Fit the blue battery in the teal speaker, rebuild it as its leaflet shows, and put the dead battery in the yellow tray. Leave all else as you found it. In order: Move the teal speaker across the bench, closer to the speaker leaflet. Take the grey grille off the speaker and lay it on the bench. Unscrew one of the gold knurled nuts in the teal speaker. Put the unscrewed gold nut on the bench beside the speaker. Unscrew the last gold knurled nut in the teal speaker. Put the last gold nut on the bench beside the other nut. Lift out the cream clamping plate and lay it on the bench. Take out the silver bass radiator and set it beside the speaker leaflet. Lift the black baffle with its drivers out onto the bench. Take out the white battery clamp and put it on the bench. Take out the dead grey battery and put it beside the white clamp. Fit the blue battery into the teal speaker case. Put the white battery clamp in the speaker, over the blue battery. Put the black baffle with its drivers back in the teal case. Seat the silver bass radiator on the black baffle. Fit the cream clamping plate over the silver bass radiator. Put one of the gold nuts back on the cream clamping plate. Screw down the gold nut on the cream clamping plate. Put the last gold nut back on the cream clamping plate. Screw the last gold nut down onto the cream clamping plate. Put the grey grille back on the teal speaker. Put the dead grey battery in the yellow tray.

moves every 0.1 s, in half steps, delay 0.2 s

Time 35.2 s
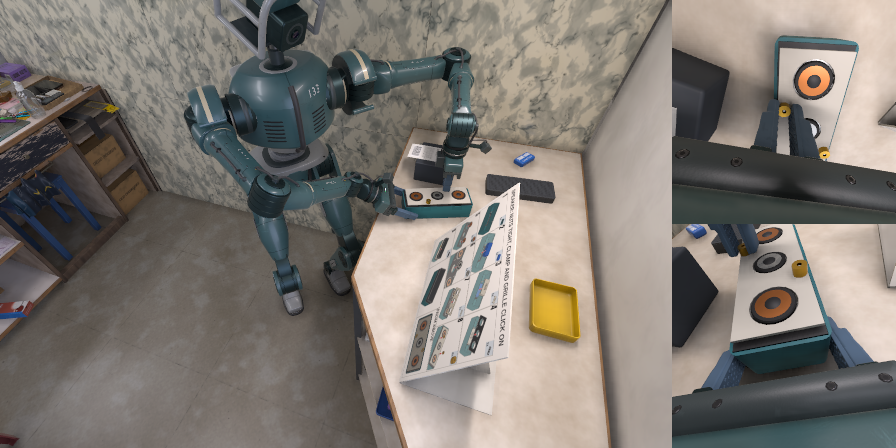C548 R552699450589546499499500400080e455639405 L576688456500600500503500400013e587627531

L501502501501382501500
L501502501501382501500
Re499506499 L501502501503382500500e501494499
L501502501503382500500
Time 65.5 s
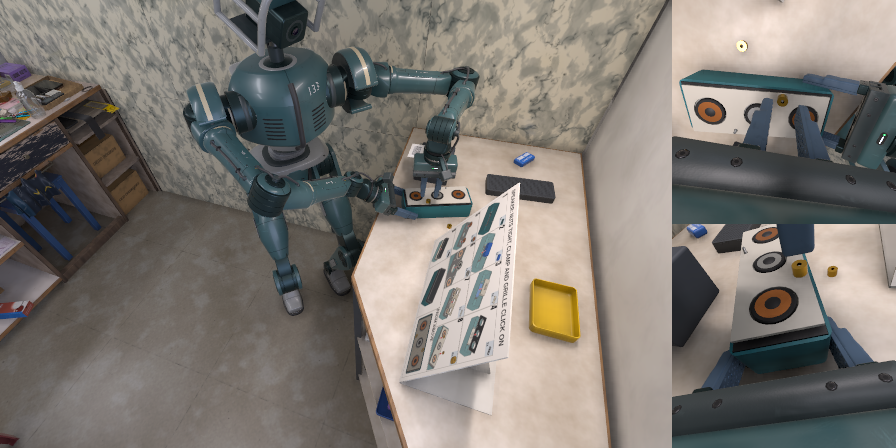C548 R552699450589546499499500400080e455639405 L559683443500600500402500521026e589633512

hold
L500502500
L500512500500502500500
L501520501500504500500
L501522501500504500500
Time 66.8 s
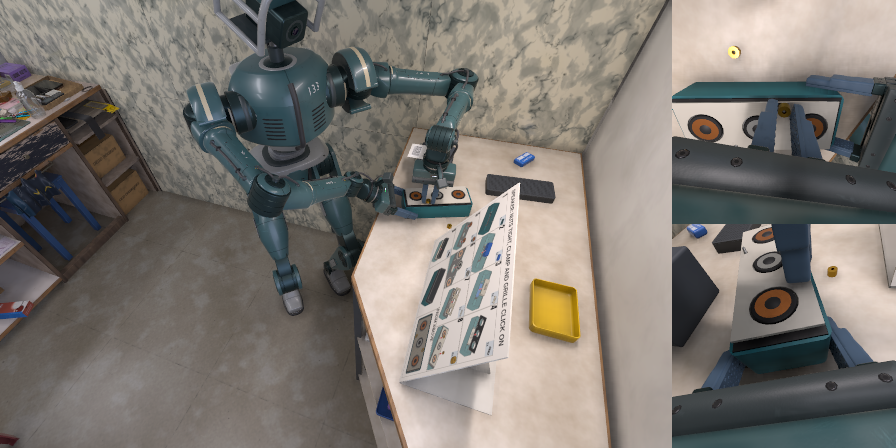C548 R552699450589546499499500400080e455639405 L560688443500600500403500525012e589635512

L500502500500500500496
L500502500500500500504
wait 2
L500502500500450500490e500494500
L500502500500400500500
L500500500500382500500
L500500500500382500500
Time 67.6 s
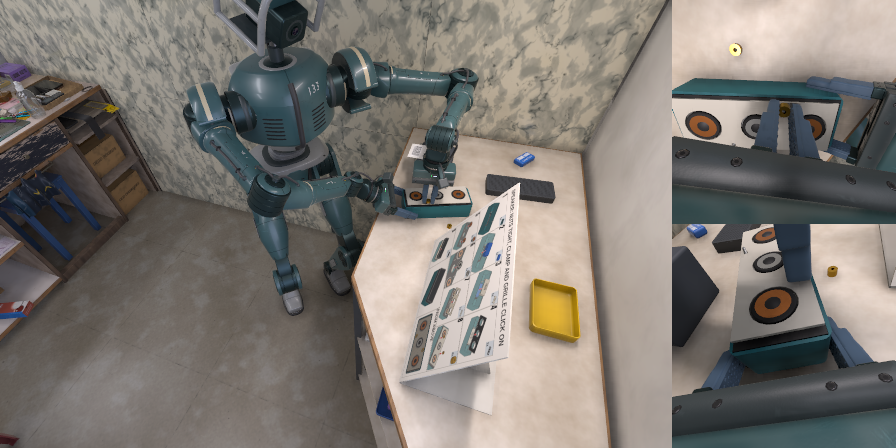C548 R552699450589546499499500400080e455639405 L560688443500600500401500488012e589634513

L500500500501382501500
L500502500501382501500
L500500500500382500500
L500500500501382499500e501496499
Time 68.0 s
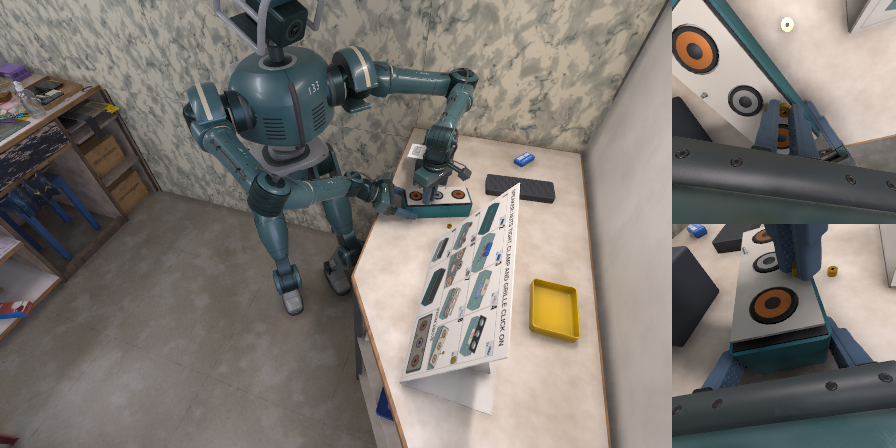C548 R552699450589546499499500400080e455639405 L560688443499600500438500421012e589635513

L500502500501382501500
L500502500501382501500
L500500500501382501500
L500500500501382499500
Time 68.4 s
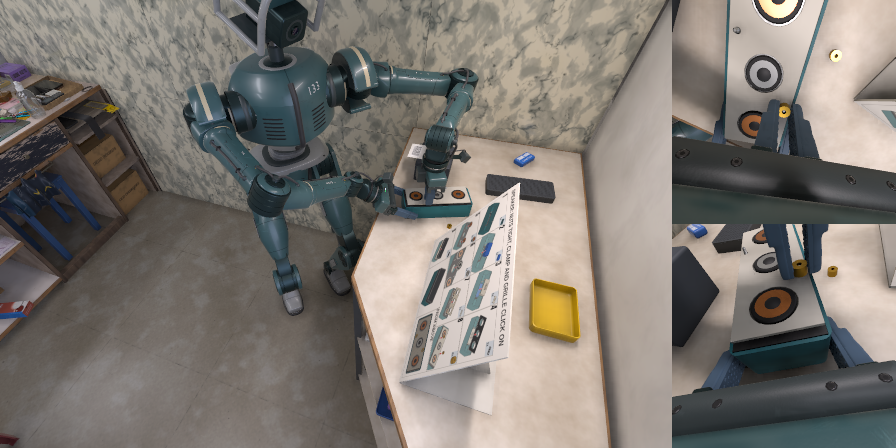C548 R552699450589546499499500400080e455639405 L560688443499600500523500403012e589635513

L500500500501382499500
L500500500501382501500
L500500500501382501500
L500500500500382500500
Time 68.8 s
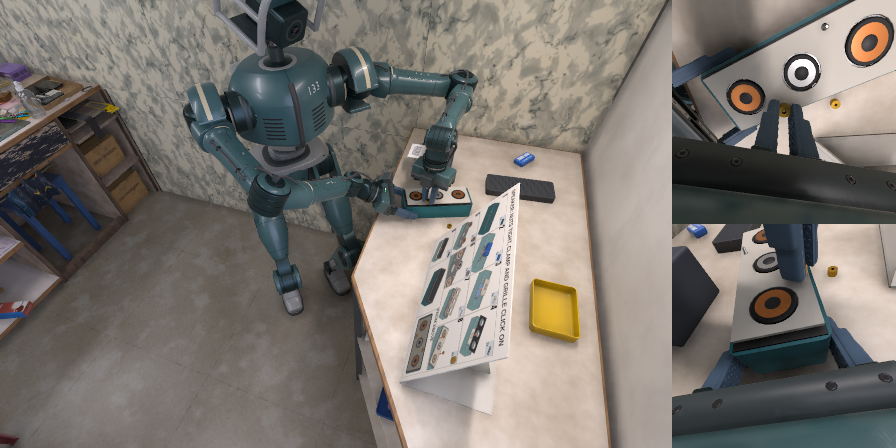C548 R552699450589546499499500400080e455639405 L560688443500600500594500467012e589636512

L500500500500382500500e501496504
L500500500500380500500
L500500500501382501500
L500500500501382501500
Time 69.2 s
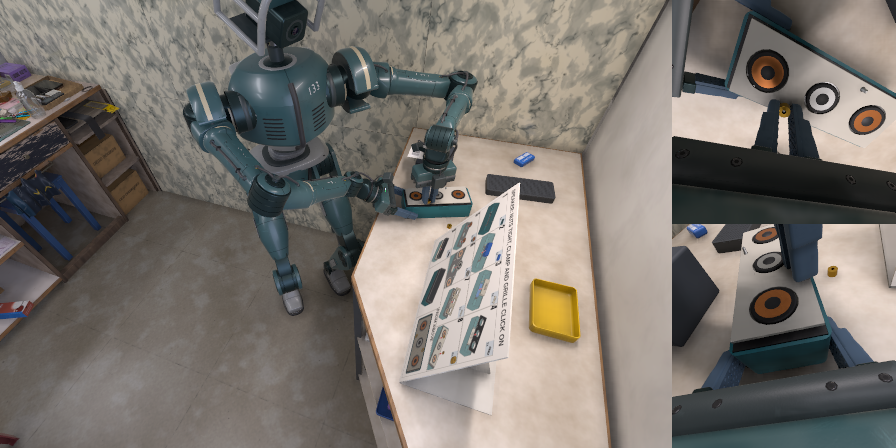C548 R552699450589546499499500400080e455639405 L560688443500600500590500543012e589636512

L500500500500382500500
L500500500500382500500
L500500500500382500500
L500500500500382500500e500498500
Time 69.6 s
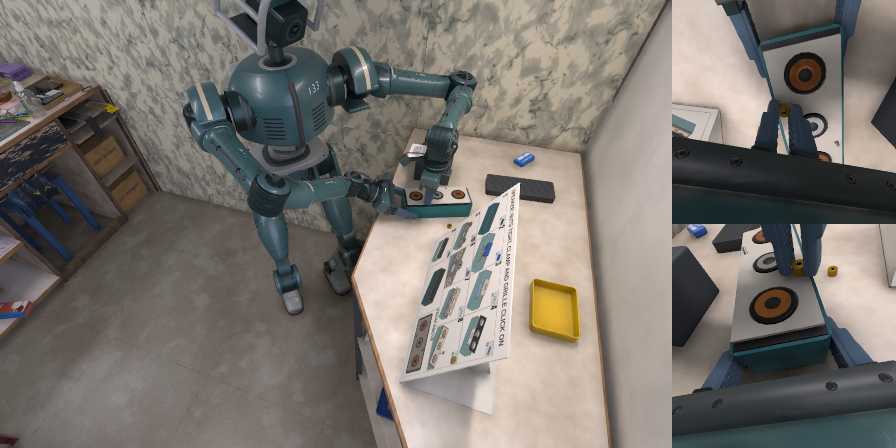C548 R552699450589546499499500400080e455639405 L560688443500600500523500597012e588637513

L500500500500382500500
L500500500500390500500
L500500500500432500500
L500500500500476500500
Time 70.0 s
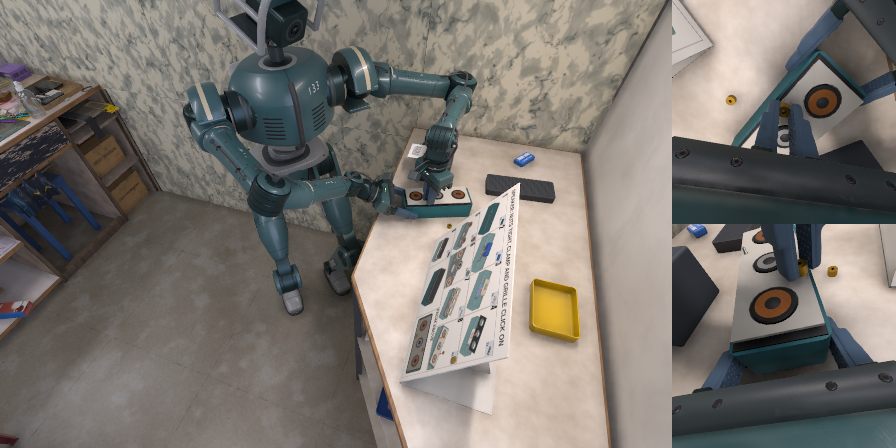C548 R552699450589546499499500400080e455639405 L560688443500600500439500579012e588638513

hold
hold
L500500500500550500510
L500500500500600500507
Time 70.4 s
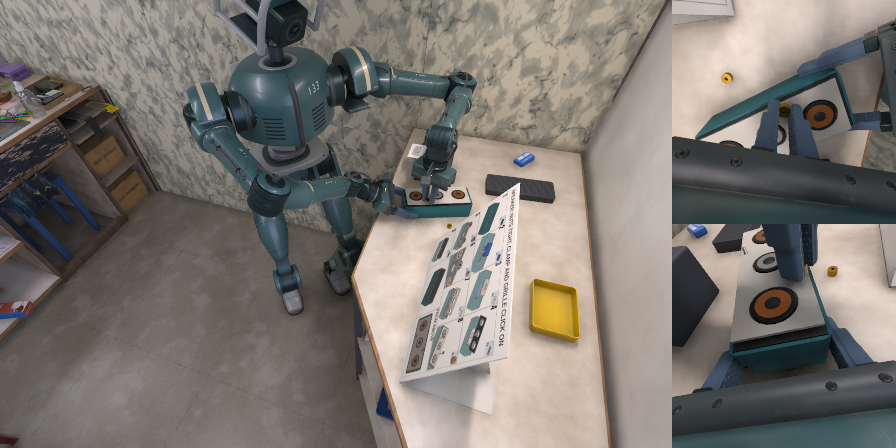C548 R552699450589546499499500400080e455639405 L560688443500600500424500565012e588638513

L500500500500616500500
L500502500500616500500e501492499
L500502500500618500500
L501500499500618500500
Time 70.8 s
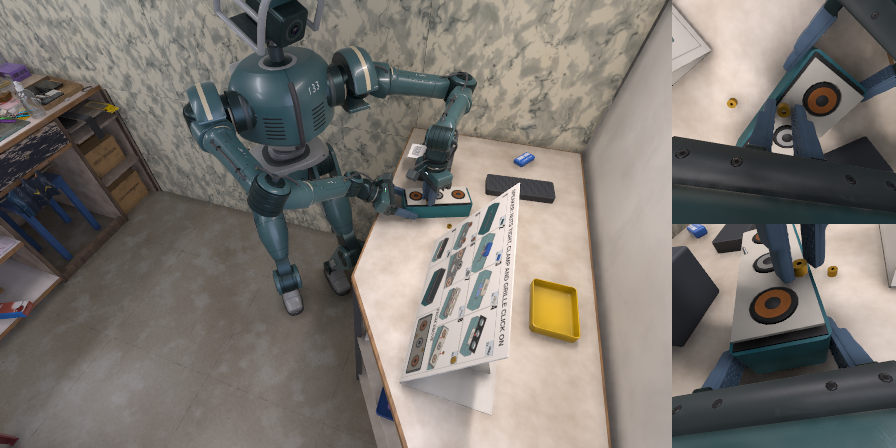C548 R552699450589546499499500400080e455639405 L560688443500600500484500599019e589637513

L500500500500618500500
L500500500500618500500
L500500500500618500500
L500500500499618501500
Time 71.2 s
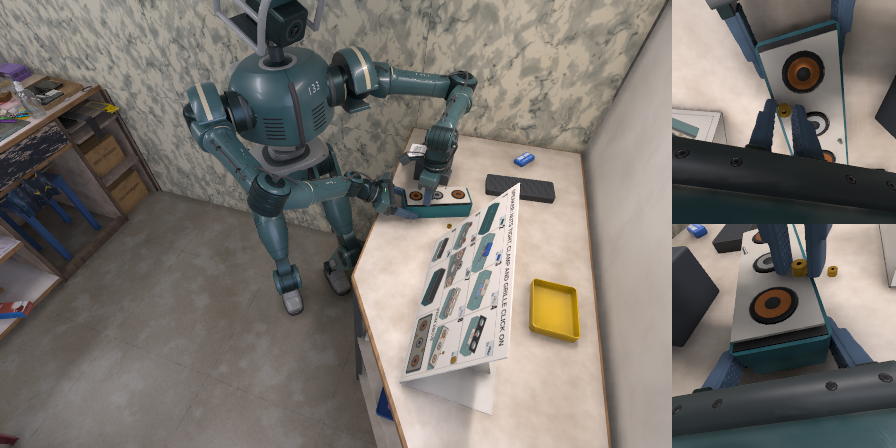C548 R552699450589546499499500400080e455639405 L560688443500600500567500574019e589637512

L500500500499618501500e500494500
L500500500500618500500
L500500500499618499500
L500500500499618499500
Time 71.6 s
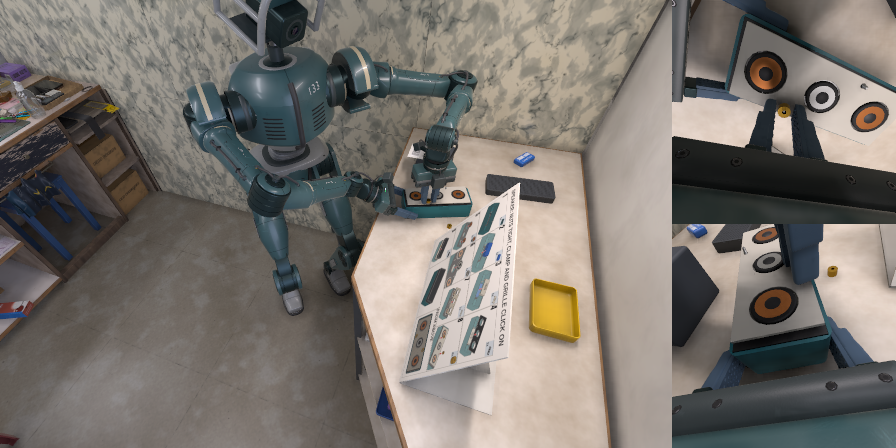C548 R552699450589546499499500400080e455639405 L560688443499600500600501495019e589636513

L501500501500618500500
L501500499500620500500e501492499
L501500499499618499500
L500500500499618499500
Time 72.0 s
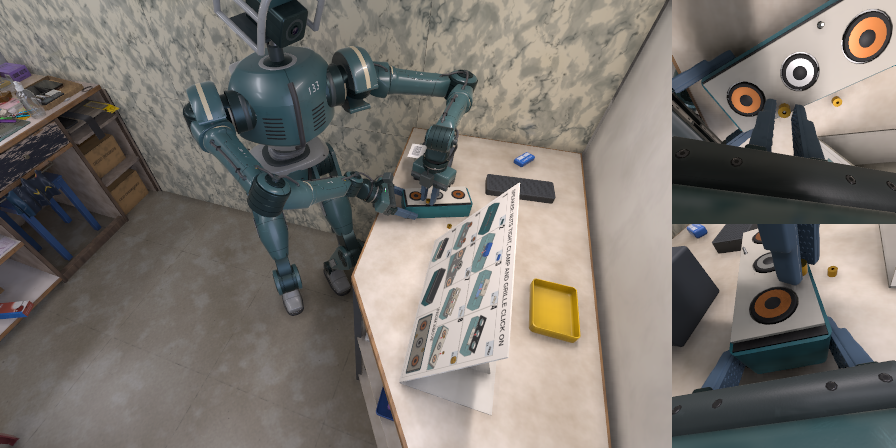C548 R552699450589546499499500400080e455639405 L560688443500600500548500412019e589635512

L500502500500618500500
L500502500500618500500
L500500500500618500500
L500500500499618501500
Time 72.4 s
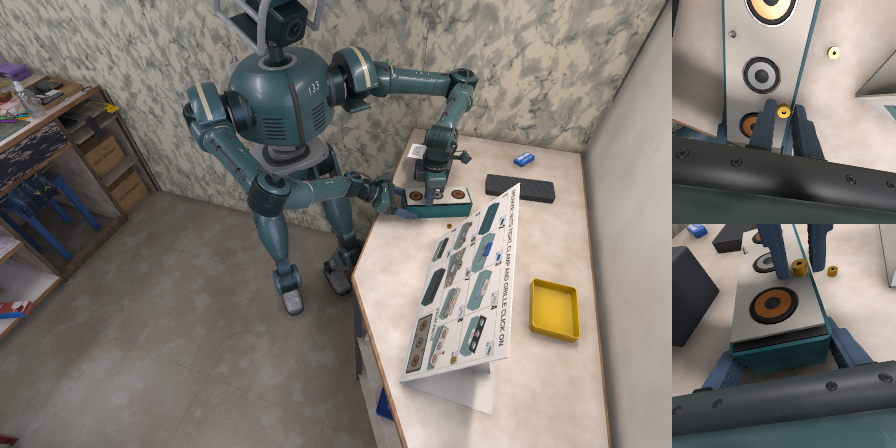C548 R552699450589546499499500400080e455639405 L560688443500600500473500404019e589635512

L500500500499618501500
L500500500500618500500e503492503
L500500500499618499500
L500500500499610499500
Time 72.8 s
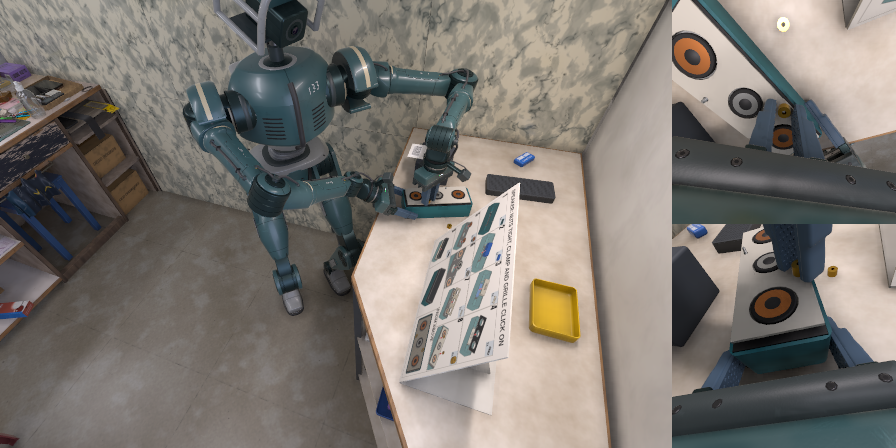C548 R552699450589546499499500400080e455639405 L560688443499600500408499461019e589634512

L500500500500568500500
L500500500500524500500
hold
hold
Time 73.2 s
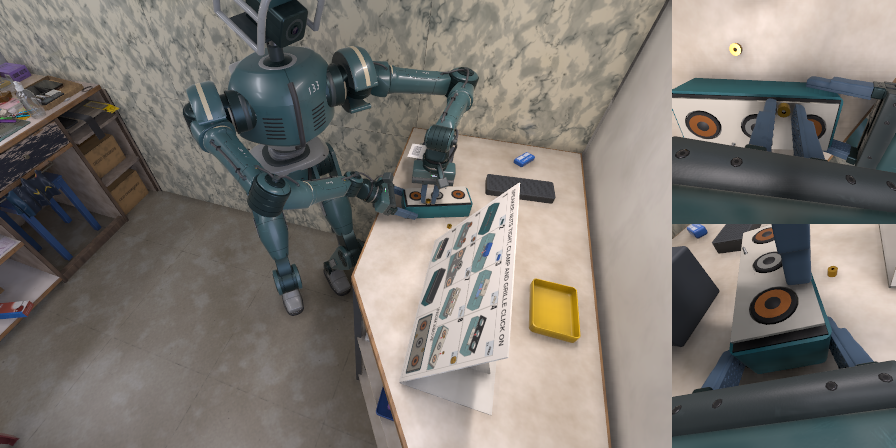C548 R552699450589546499499500400080e455639405 L560688443500600500403500524019e589634513

L501500499501450501490
L501500499501400501500
L500500500500384500500
L500500500500382500500
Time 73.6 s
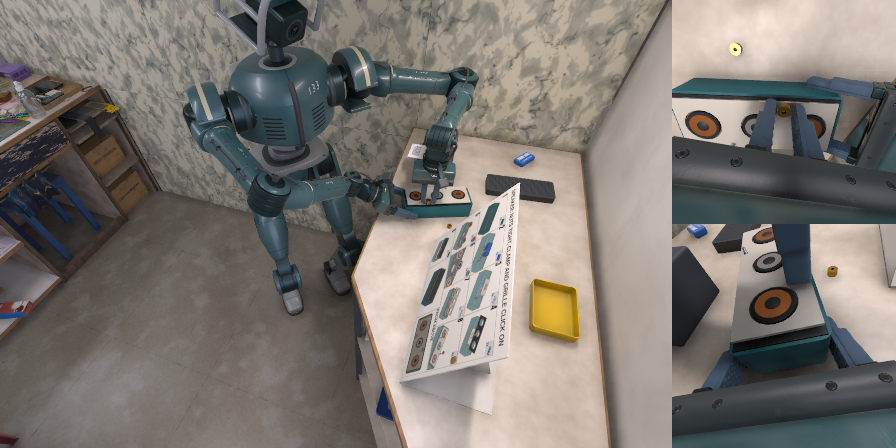C548 R552699450589546499499500400080e455639405 L560688443499600500400499499013e589635512

L500500500500382500500
L500500500501382499496e501496499
L500500500503382500500
L500500500501382501500
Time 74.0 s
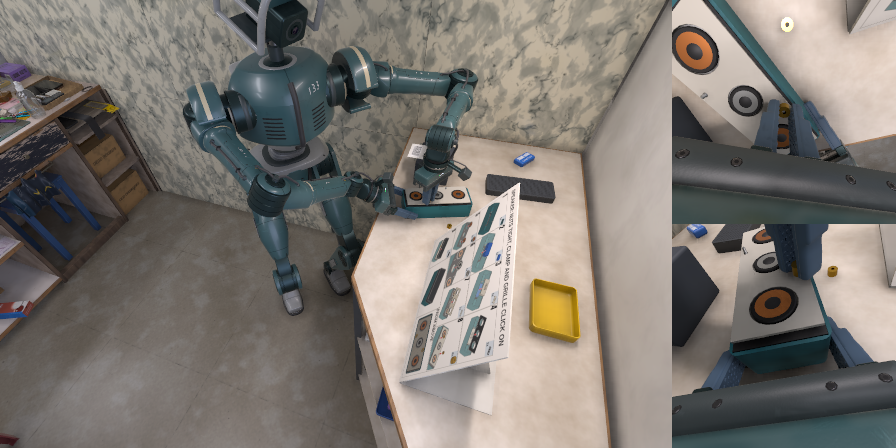C548 R552699450589546499499500400080e455639405 L560688443500600500438500422012e589635513

L500500500500382500500
L500500500500382500500
L500500500500382500500
L500500500501382501500
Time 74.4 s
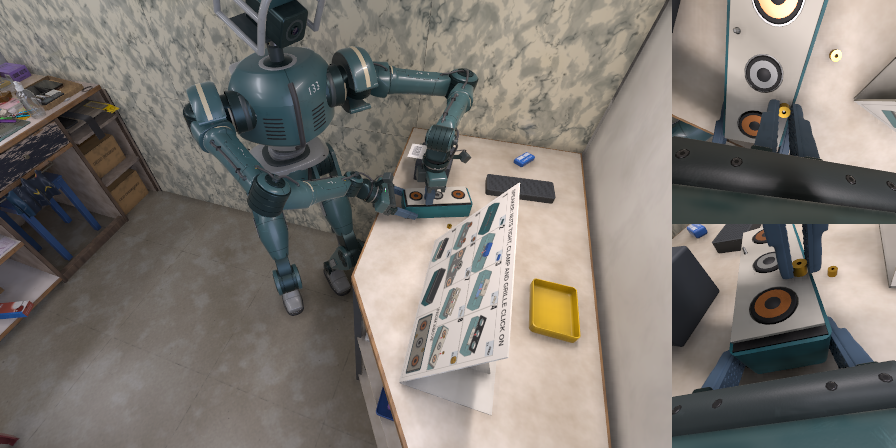C548 R552699450589546499499500400080e455639405 L560688443500600500522500403012e589635513

L500500500501382501500
L500500500501380501500e500494497
L500500500503382500500
L500500500500382500500
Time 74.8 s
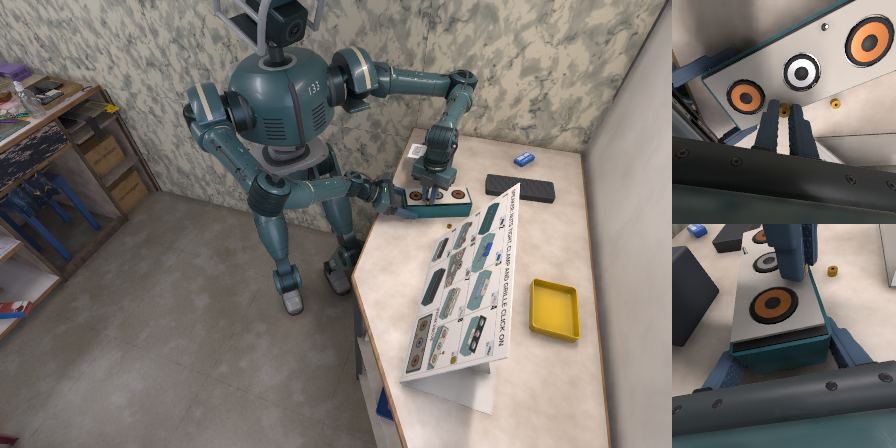C548 R552699450589546499499500400080e455639405 L560688443500600500594500467012e589636513

L500500500500382500500
L500500500501382501500
L500500500501382501500
L500500500500382500500
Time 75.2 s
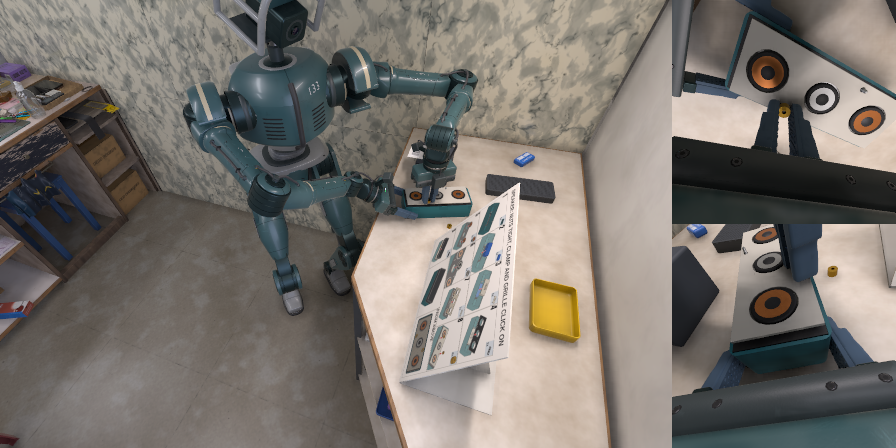C548 R552699450589546499499500400080e455639405 L560688443500600500585500553012e589636513

L500500500500382500500
L500500500500382500500
L500500500501382501500
L500500500501382501500e500500500
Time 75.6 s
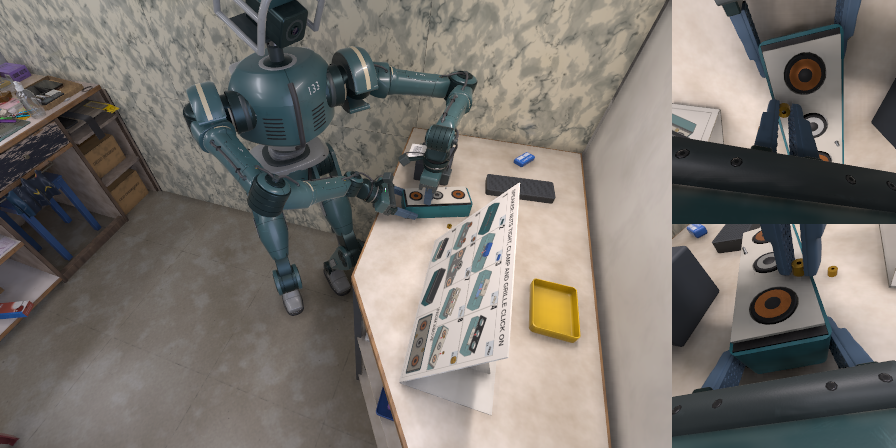C548 R552699450589546499499500400080e455639405 L560688443500600500512500599012e588637513

L500500500500382500500
L500500500501390499500
L500500500501430501500
hold
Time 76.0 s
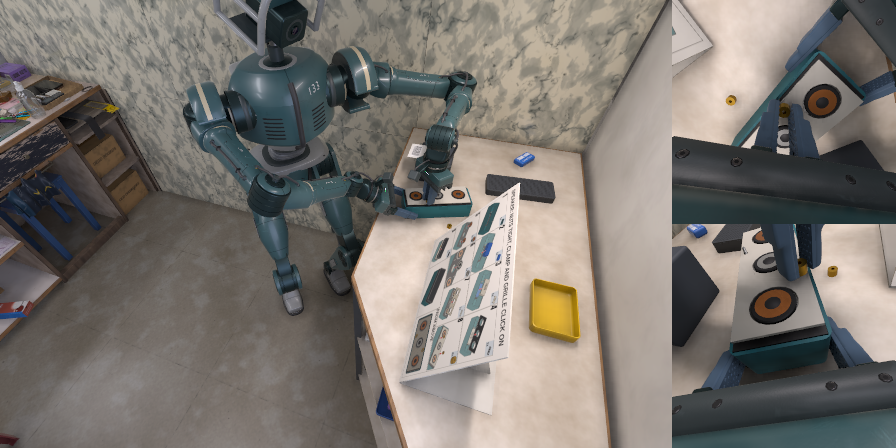C548 R552699450589546499499500400080e455639405 L560688443500600500439500579012e588638513

L500500500500496500500
hold
hold
L500500500500550500510
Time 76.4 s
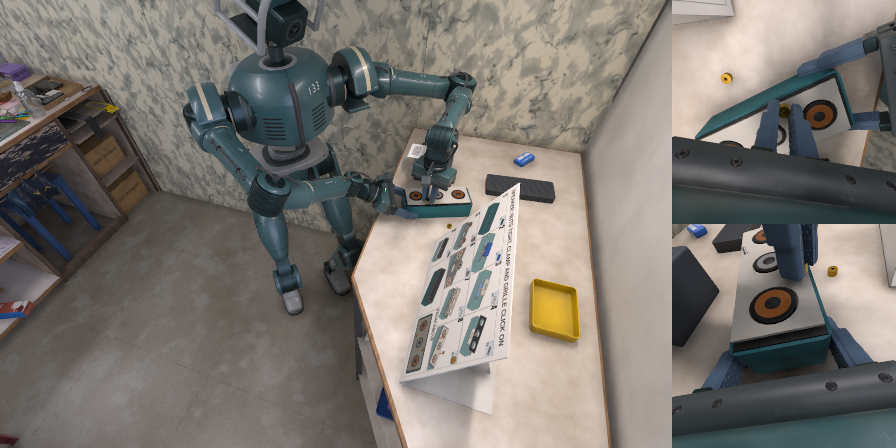C548 R552699450589546499499500400080e455639405 L560688443499600500424500565012e588638513

L500500500500600500507e501492499
L500500500499618499500
L501500499499618499500
L500502500500618500500
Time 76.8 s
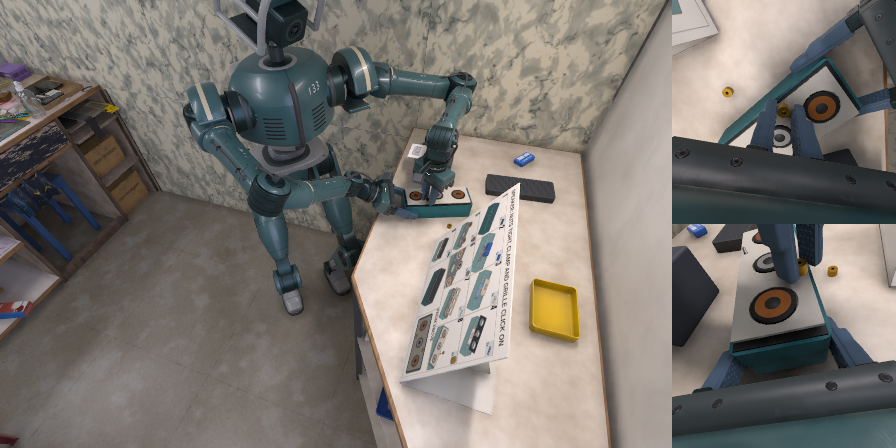C548 R552699450589546499499500400080e455639405 L560688443500600500462500593019e589637513

L500500500500618500500
L500500500500618500500
L500500500500618500500
L500500500500618500500
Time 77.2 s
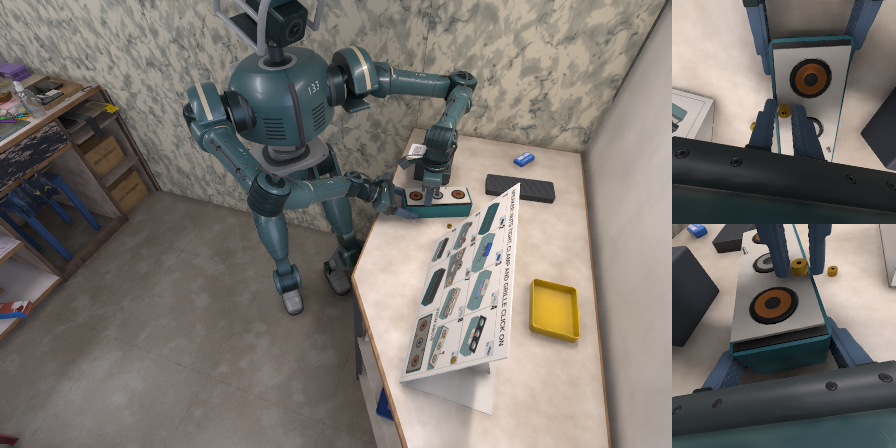C548 R552699450589546499499500400080e455639405 L560688443500600500549500587019e589637513

L500500500499618501500e501490501
L501500499499618501500
L501500499500618500500
L500500500500618500500
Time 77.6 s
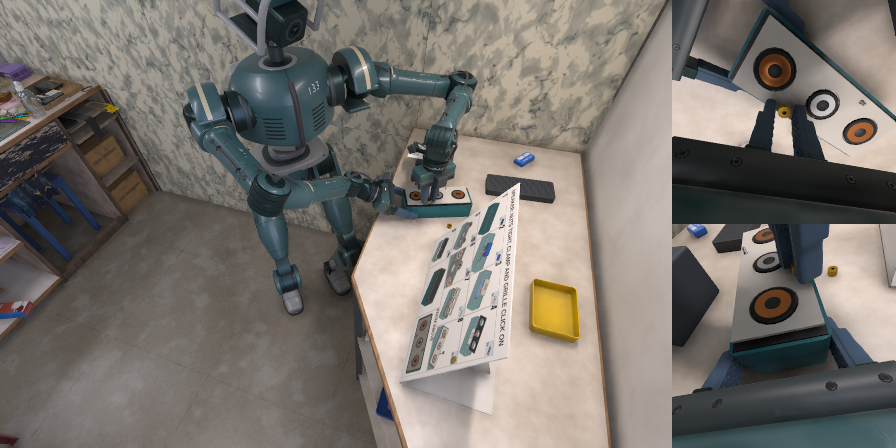C548 R552699450589546499499500400080e455639405 L560688443499600500599501516019e589636513

L500500500499618499500
L501502501499618499500
L500502500500618500500
L500500500500618500500e501492499
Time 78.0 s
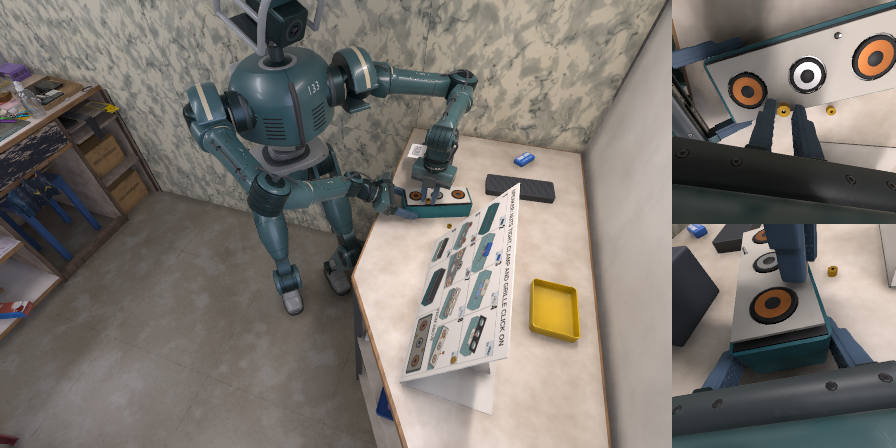C548 R552699450589546499499500400080e455639405 L560688443500600500574500433019e589636513

L500500500499618499500
L500500500499618499500
L500500500500618500500
L500500500499618501500
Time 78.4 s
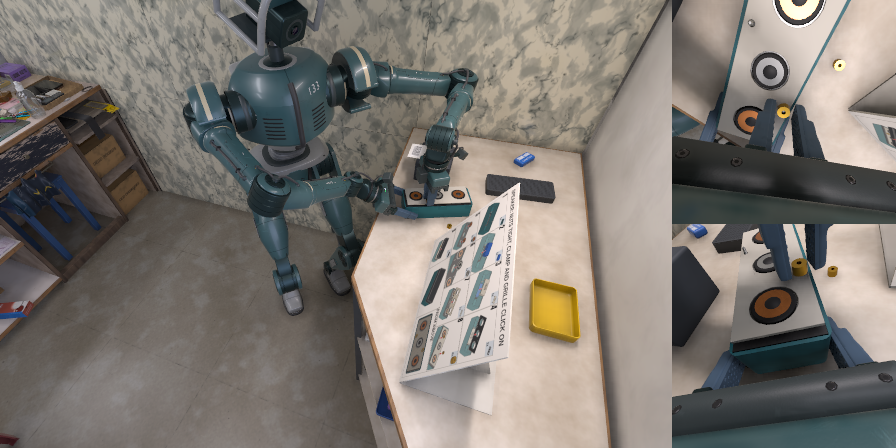C548 R552699450589546499499500400080e455639405 L560688443500600500495500400019e589635512

L500500500499618501500
L500500500500618500500
L500500500499618499500
L501500499499618499500e501494501
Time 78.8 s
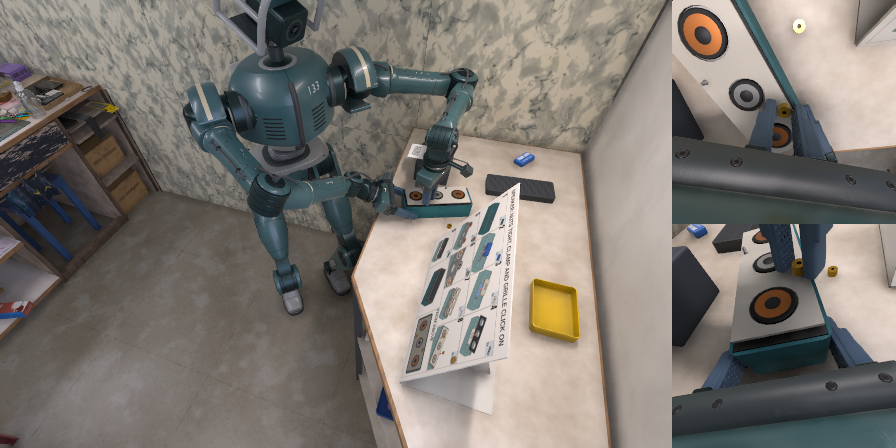C548 R552699450589546499499500400080e455639405 L560688443500600500413500451019e589635512

L500500500500610500500
L500500500500568500500
L500502500500524500500
hold
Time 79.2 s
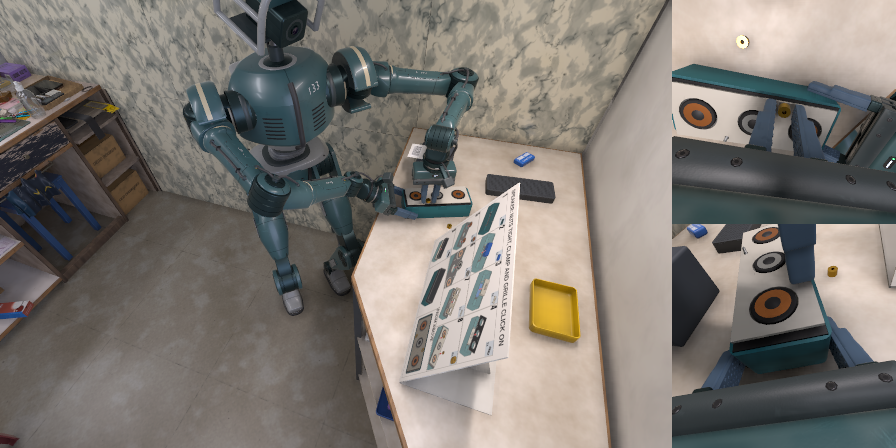C548 R552699450589546499499500400080e455639405 L560688443500600500403500523019e589634512

hold
L500500500500450500490
L500500500500400500500
L500500500500384500500
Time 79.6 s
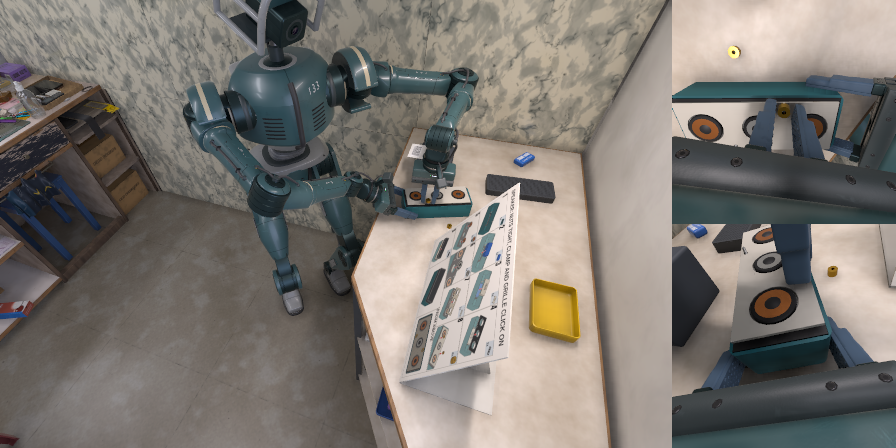C548 R552699450589546499499500400080e455639405 L560688443500600500402500520019e589634512

L500500500500382500500e500498500
L500498500501382501500
L500498500501382501496
L500500500500382500500
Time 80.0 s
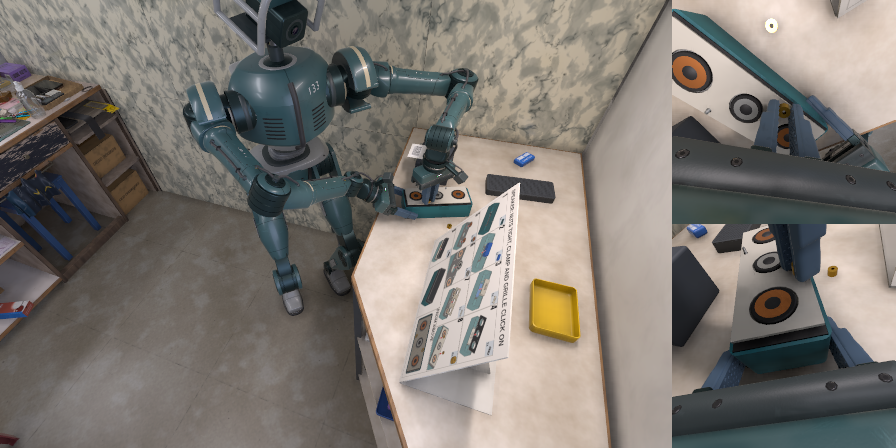C548 R552699450589546499499500400080e455639405 L560688443500600500422500437013e589635513

L500500500501382499500
L500498500503382500500
L500498500501382501500e501496501
L500500500500382500500
